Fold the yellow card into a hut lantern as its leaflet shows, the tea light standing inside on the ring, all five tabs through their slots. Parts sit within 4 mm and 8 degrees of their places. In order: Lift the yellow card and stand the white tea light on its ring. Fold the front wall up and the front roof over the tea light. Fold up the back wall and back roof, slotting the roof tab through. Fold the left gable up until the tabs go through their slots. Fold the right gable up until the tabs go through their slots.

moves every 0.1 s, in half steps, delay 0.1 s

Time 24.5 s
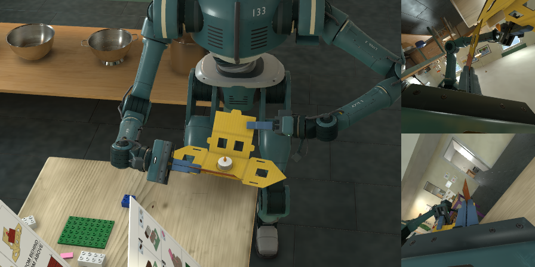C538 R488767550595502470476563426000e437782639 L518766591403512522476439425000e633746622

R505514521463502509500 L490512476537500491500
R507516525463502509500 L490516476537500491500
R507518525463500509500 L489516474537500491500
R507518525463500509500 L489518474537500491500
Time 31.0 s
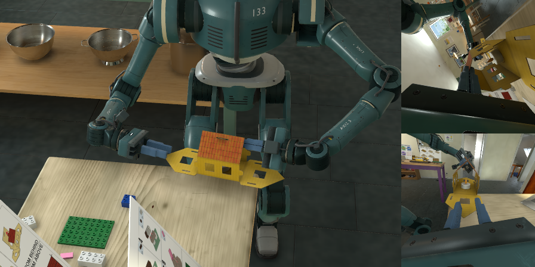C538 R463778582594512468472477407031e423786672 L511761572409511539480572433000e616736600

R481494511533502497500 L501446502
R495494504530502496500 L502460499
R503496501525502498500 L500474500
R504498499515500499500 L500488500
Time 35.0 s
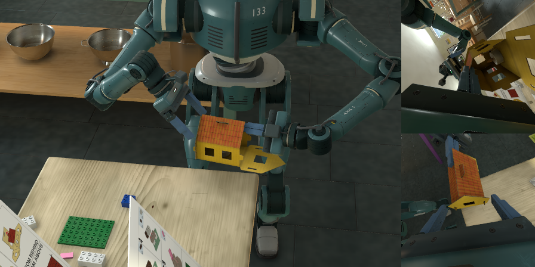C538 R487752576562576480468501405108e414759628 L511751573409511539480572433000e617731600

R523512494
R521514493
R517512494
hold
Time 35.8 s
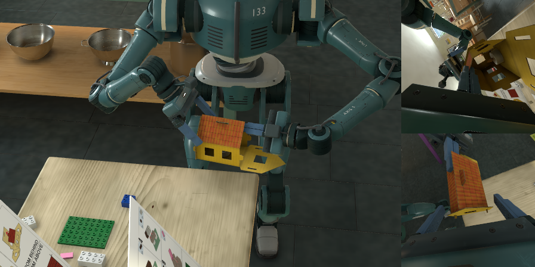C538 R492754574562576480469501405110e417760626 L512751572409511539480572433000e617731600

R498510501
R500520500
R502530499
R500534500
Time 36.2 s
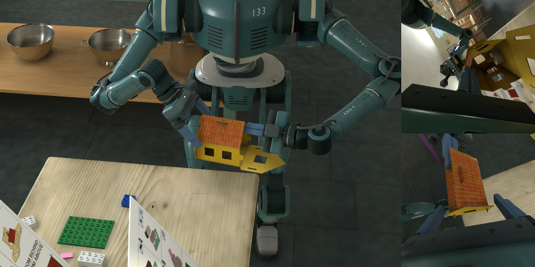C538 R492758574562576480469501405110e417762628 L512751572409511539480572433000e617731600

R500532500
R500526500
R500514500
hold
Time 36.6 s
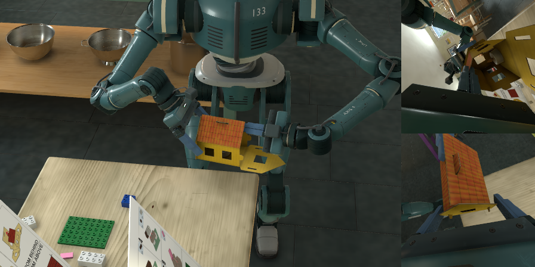C538 R492763574562576480469501405110e417764631 L512751572409511539480572433000e617731600

R500500500
R500500500500500500490
hold
R500500500
hold
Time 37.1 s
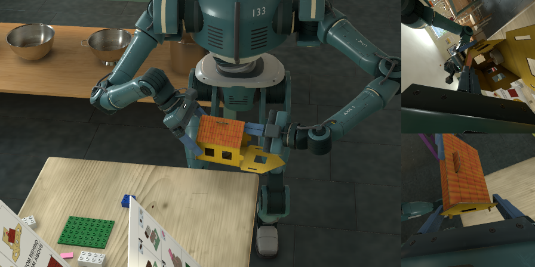C538 R492763574562576480469501405105e417764631 L512751572409511539480571433000e617731600

R500500500500500500494 L501500502500500500514
hold
L500500500
hold
L511500494
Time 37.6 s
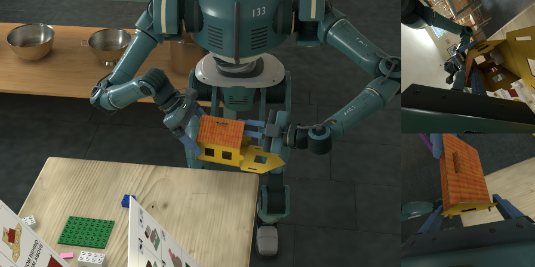C538 R492763574562576480469501405105e417764631 L512751573409511539480571433014e618731600

L531498487
L550498478494500502516
L557504474485500505500
L557512474475502509500
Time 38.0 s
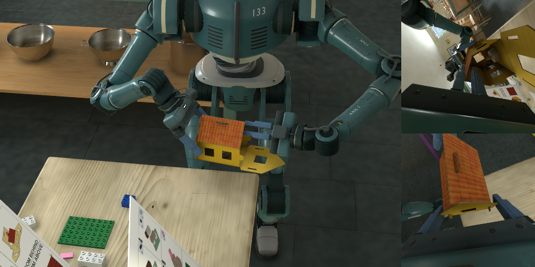C538 R492763574562576480469501405105e417764631 L519751569408511539479569431021e621731603

L556518472467500509500
L554522473463500511500
L553524475463500511500
L553524475463500511500
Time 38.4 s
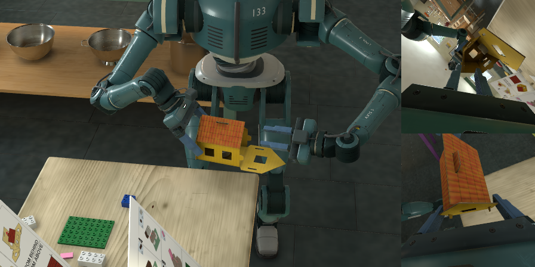C538 R492763574562576480469501405105e417764631 L530755564408513537474550417030e623733605

L554522473463500509500
L548526475465500508500
L543532478465500510500
L531546485469500509500
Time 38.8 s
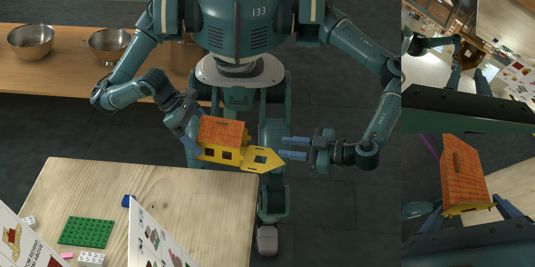C538 R492763574562576480469501405105e417764631 L541760558407516534471525408030e624735607

L512566492473500507500
L497576499477500508500
L494576502481500507500
L496554501486500503500
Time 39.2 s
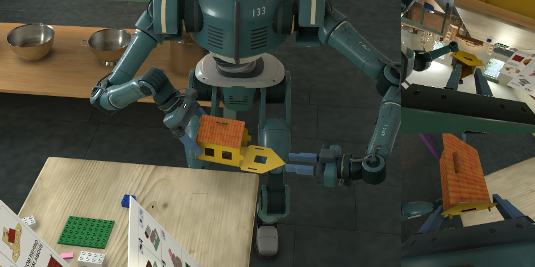C538 R492763574562576480469501405105e417764631 L544774557406516531469505405030e621743607

L496526501
hold
L500500500
hold
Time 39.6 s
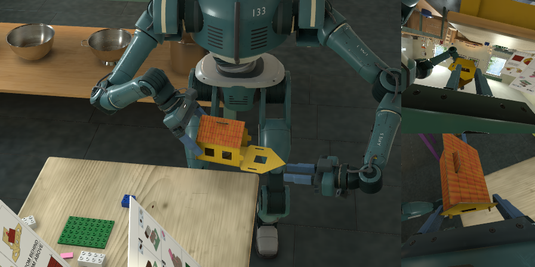C538 R492763574562576480469501405105e417764631 L543779557406517531469500405030e620744607

L492500501
L474498505500498500500
L463496509
L463494511e499494496
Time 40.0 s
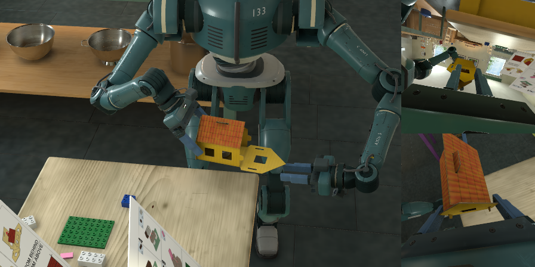C538 R492763574562576480469501405105e417764631 L538779558406517530469500405030e620744607

L475484509
L489472504498500494500
L496462501495500487500
L494454502493500479500
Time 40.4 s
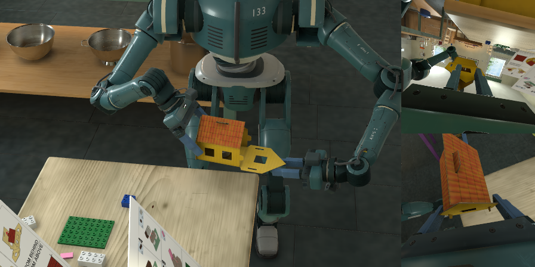C538 R492763574562576480469501405105e417764631 L535774559407521530469500405030e622740606

L489452504493500473500
L484452508491502467500
L475452509489502463500
L472458510490500465500
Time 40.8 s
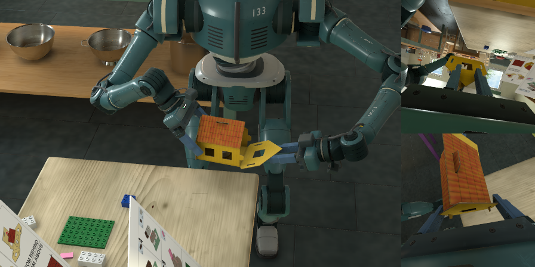C538 R492763574562576480469501405105e417764631 L532763560414543528469500405030e624728605

L468464511491500469500
L466472512493502475500
L466478512493502479500
L468484511493500481500
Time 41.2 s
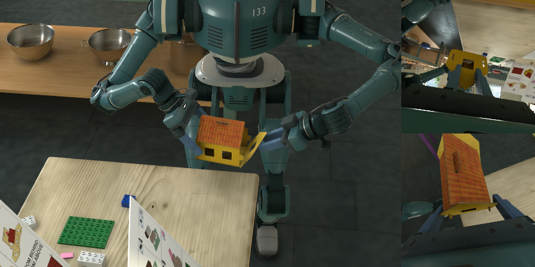C538 R492763574562576480469501405105e417764631 L525757562425561525469500405030e621718602

L472488510494500483500
L475492509497500484500
L477494508497500486500
L479496507496500489500
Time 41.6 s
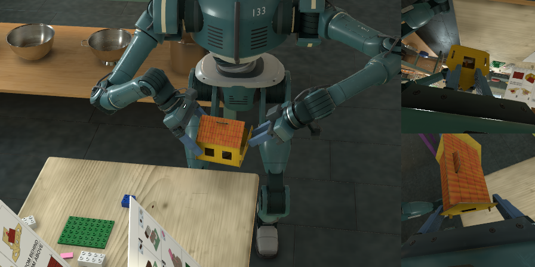C538 R492763574562576480469501405105e417764631 L520755564432570522470501405030e617713599

L481498507497500492500
L485500505498500494500
L491500503
hold
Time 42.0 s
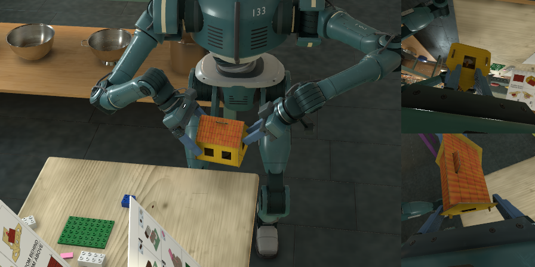C538 R491763574562576480469501405105e416764631 L518755565436574521470500405030e615711598

L502502499
L515506495
L529508492
L535508490
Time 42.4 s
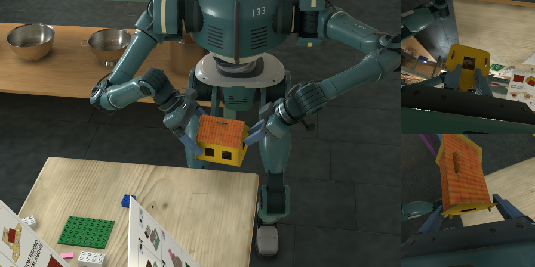C538 R492763574562576480469501405105e417764631 L520755564436574521470500405030e616711598

L526506491
hold
L504500499
hold
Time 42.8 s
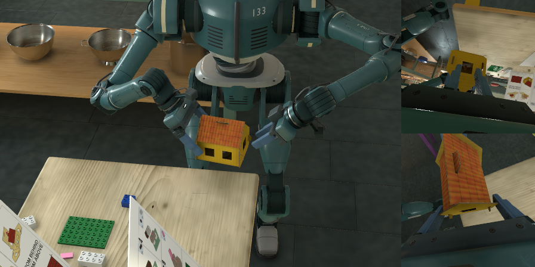C538 R492763574562576480469501405105e417764631 L524756563435573521470500405030e618712599

hold
R500512500 L504500505500500500530
R500526500 L510500509
R500546500 L512498511
R500562500 L514498510
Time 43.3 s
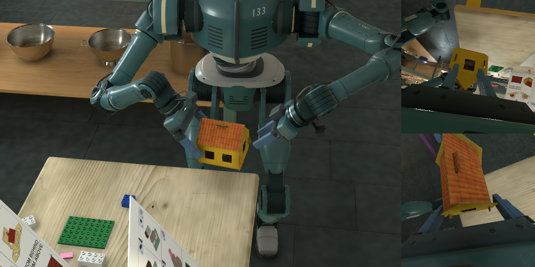C538 R492769574562576480469501405105e416766633 L526756564435573521470500405050e620712601

R499578498 L515498512
R499584498 L515498514
R500580500497500499500e505530539 L518498515
R498572501 L519500517
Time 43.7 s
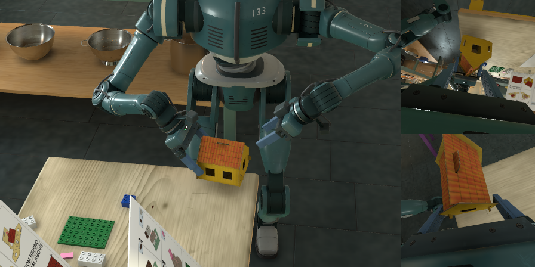C538 R492785574562576480469500405105e417772641 L529756567435573521470501405060e623712604

R500552500 L519500517
R500536500 L518498515
R500522500 L515498512
R500514500 L512498511
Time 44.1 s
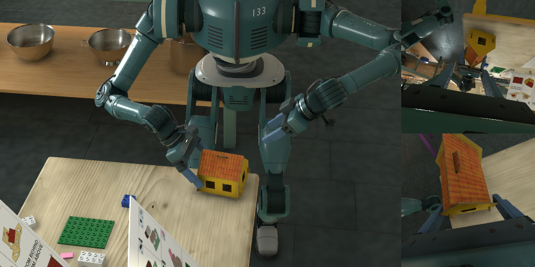C538 R492794574562575480469500405105e417774645 L533755570435573521470501405060e627712607

R500506500 L512498511
R500504500500502500510 L512498511
L508500506
hold
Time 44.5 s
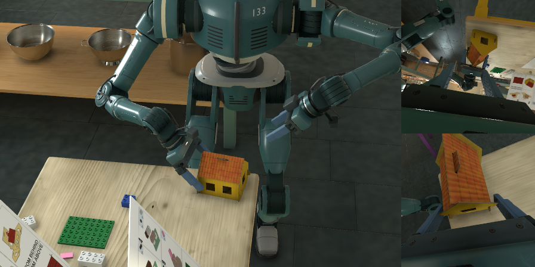C538 R492795574562575479468500405110e417775645 L535755572435573521470501405060e629712609

hold
R498498501
R485482505
R472464512
R465446521
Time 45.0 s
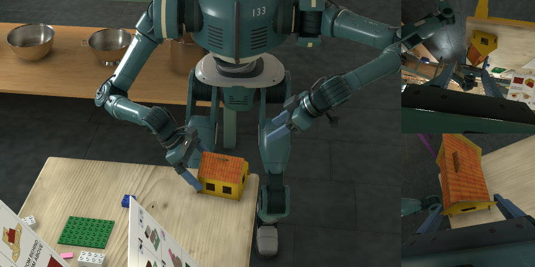C538 R490793575562576479468500405110e415773646 L535755572435573521470501405060e629712609

R466434529
R472422542
R479420550 L500500500499500498500
R484424550500498500500e475476507
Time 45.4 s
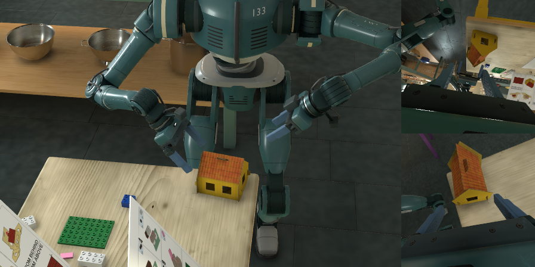C538 R483776583562575479468500405110e407767648 L535755572436573521470501405060e629712609

R488434544
R494462525
R497486510
hold
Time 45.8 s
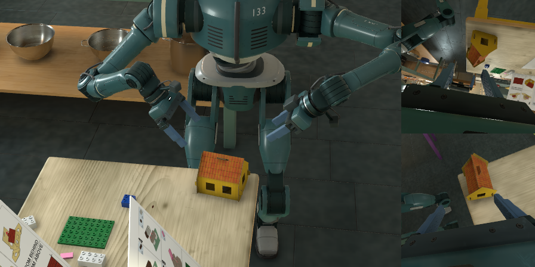C538 R481767590562575479469500405110e404764649 L535755572436574521470501405060e629712609

hold
hold
hold
hold
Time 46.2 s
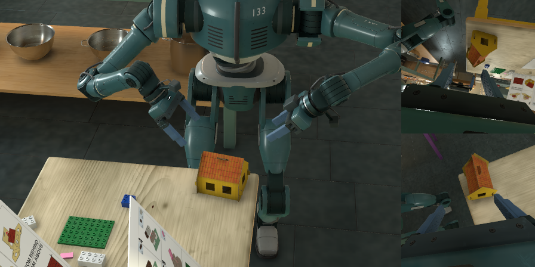C538 R481767589562575479469500405110e404764649 L535755572436574521470501405060e629712609

hold
hold
hold
hold
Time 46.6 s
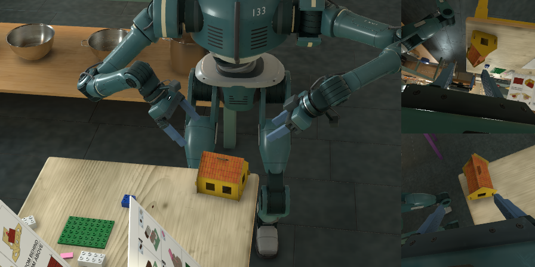C538 R481767589562575480469500405110e404764649 L535755572436574521470501405060e629712609

done
